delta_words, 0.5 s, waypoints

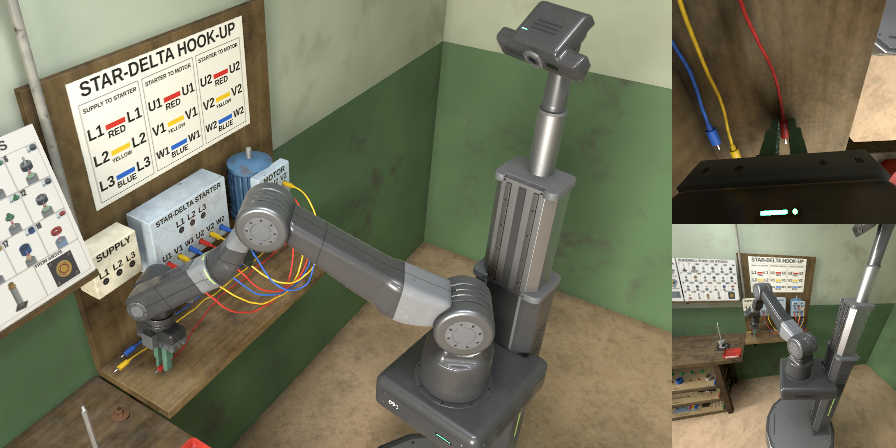R -401 1149 1080, -5 99 -9, 85 0 -52, 12. Base. Camera 1903, 0 57 82, 100 0 0

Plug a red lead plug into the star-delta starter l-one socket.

R right 37 up 157 near 37 tipnear 2 cw 31 tipleft 4 close 12 B500500500
